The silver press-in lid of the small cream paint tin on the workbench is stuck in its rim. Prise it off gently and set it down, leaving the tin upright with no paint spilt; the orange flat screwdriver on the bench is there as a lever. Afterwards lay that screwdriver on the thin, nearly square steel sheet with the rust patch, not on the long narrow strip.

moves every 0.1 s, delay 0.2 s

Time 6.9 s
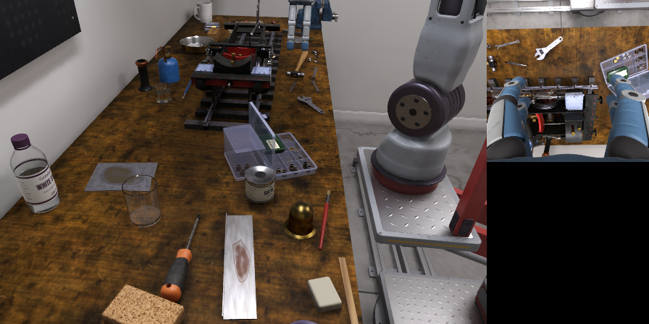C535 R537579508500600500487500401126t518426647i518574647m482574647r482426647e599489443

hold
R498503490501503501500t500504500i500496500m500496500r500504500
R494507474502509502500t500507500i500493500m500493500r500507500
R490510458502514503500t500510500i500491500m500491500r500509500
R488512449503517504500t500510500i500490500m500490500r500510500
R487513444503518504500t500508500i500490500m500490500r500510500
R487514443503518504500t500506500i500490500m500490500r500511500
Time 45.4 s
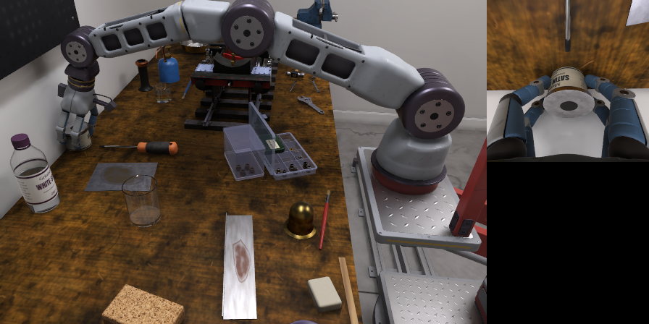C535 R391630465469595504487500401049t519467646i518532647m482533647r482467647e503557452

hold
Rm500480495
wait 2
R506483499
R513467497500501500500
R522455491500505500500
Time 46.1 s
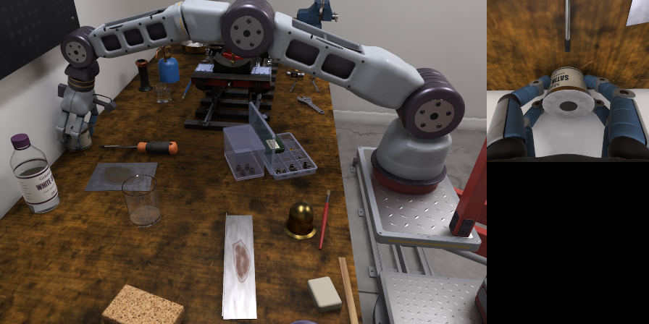C535 R391629465470595504487500401047t519468646i518531646m482531646r482468647e503555452

R529460485500509500500
R537467478500514500500
R540479474500518500500
R540491472500520500500
R539496472500520500500
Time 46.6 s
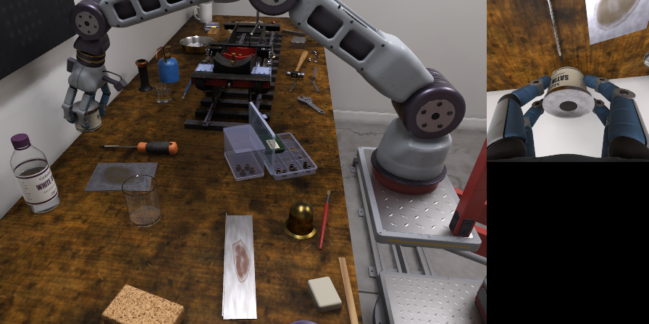C535 R409611455470595511465500406047t519468646i518531646m482531646r482468647e517530445

R538499473500519499500
R538500473499519499500
R540500472499520499500
R542500471500520500500
R546499471500520500500
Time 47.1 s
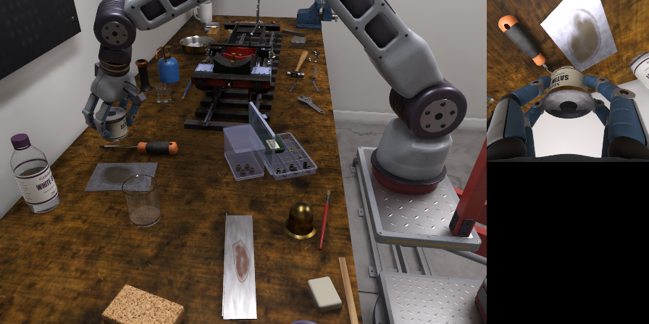C535 R428610443476595519438500422047t519468646i518531646m482531646r482468647e530516436

R549499472500519499500
R551499473500518499500
R552500475500517499500
R553499477499515500500
R553500478499513500500
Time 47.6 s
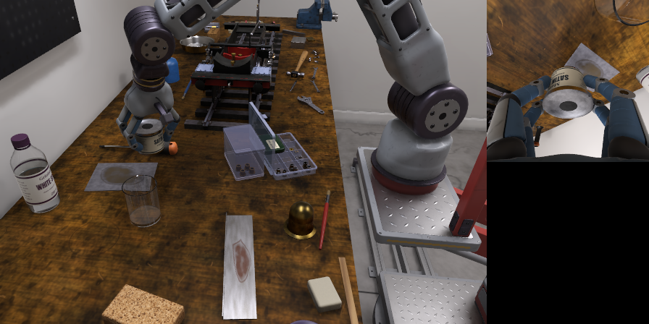C535 R456610427484595527414500449047t519468646i518531646m482531646r482468647e545506429

R555499480500510500500
R555500482500509499500
R556499484499508499500
R556500484499507499500
R557500485500506499500
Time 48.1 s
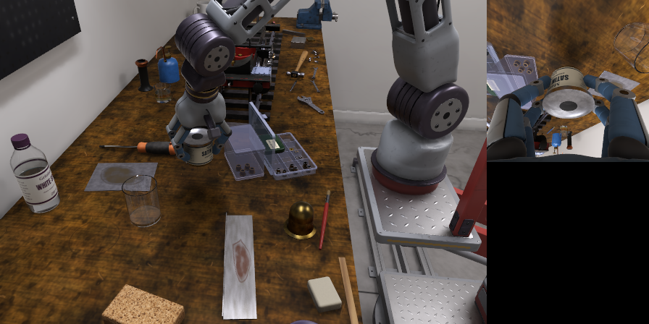C535 R485610418488595529407499464047t519468646i518531646m482531646r482468647e562497427

R555502485500506499500
R548511487500505499500
R538524489500504499500
R521535494
R508539498499501500500
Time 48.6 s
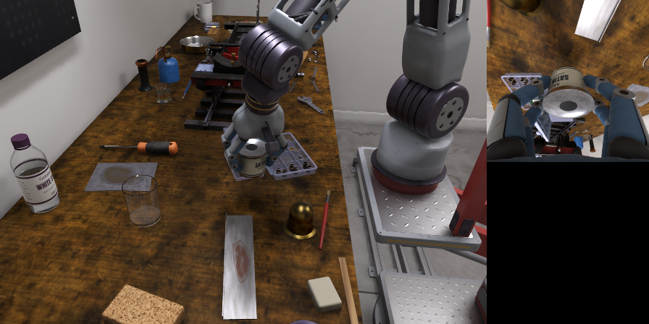C535 R508615412491595530404500472047t519468646i518531646m482531646r482468647e575493427

R500534500
R500523500
R500514500
R500508500
hold
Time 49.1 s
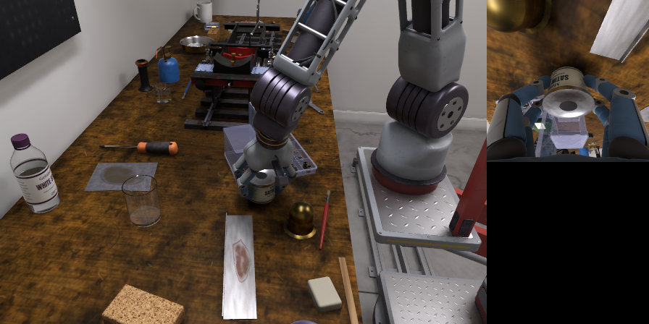C535 R510631411491595530404500473047t519468646i518531646m482531646r482468646e567497421

hold
R500500500
hold
hold
hold
R500500500
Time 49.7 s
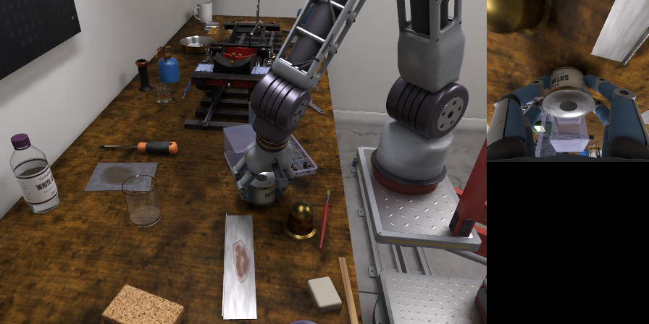C535 R510630411491595530404500473047t519468646i518531646m482531646r482468646e566497421

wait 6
Rt499512497i501480495m501480495r501521494
Ri501480495m501480495r501521494
Rt499507499i501489498m501489498r501512498
Rt500501500i500499500m500499500r500501500
Rt500499500i500501500m500501500r500499500
hold
Rt500499500r500499500
Rt500499500i500501500m500500499
Rt500495500i500504500m500504500r500496500
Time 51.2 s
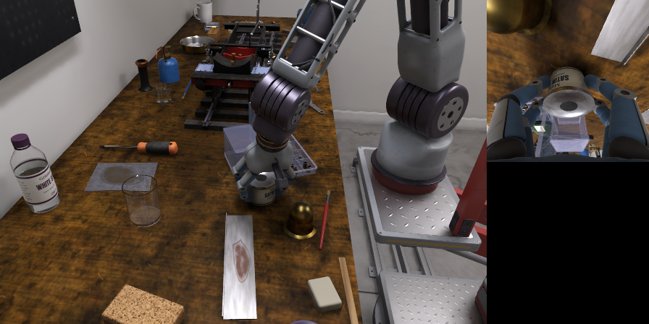C535 R510630411491595530404500473051t519466646i518533647m482534647r482466647e566497421

Rt500492500i500509500m500509500r500492500
Rm500508500
Rt500498500i500505500m500504500r500496500
Ri500501500r500499500
hold
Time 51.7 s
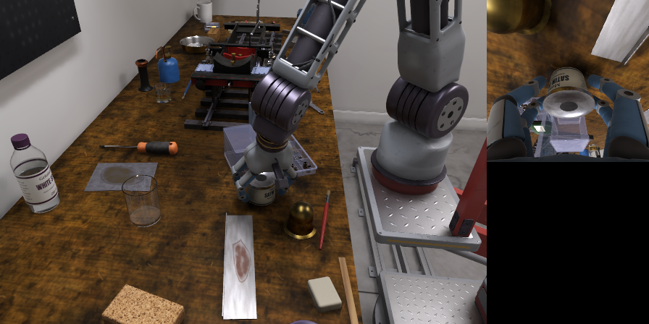C535 R510630411491595530404500473066t519458646i518541647m482541646r482459647e566497421

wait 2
R500493500493500497500t500497500i500503500m500503500r500497500
R499486500485500495500t500495500i500505500m500504500r500496500
R499482501482500495500i500504500
R499484501483500495500
R499488501487500496500
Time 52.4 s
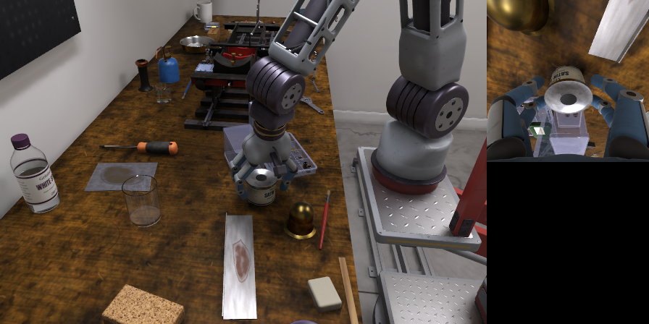C535 R510626411496599514404500473074t519455646i518545647m482544646r482455647e571494428

R499492500492500498500
R500496500496500499500
hold
hold
hold
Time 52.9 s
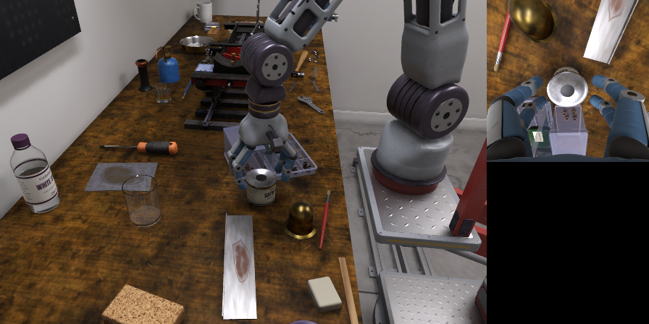C535 R510622410500600500404500473075t519454646i518545647m482545646r482455647e573493432

Rt500504500i500496500m500496500r500503500
Rt500508500i500493500m500493500r500507500
Rt500510500i500490500m500490500r500510500
Rt500511500i500489500m500489500r500511500
Rt500511500i500489500m500488500r500511500
Rt500501500i500496500m500499500r500501500
Rt499502499i500495499m500495499r500506499
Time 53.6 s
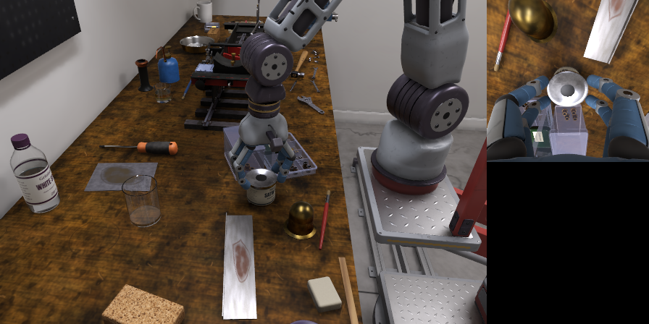C535 R510622410500600500404500473053t519466647i518535647m482535647r482464647e573493432

Rt499506499i500490498m500489498r500511498
Rt500510498i500487497m500486497r500515497
Rt500508499i500489498m500488498r500513498
Rt500504499i500494499m500494499r500508499
Rt500506499i500492499m500492499r500510498
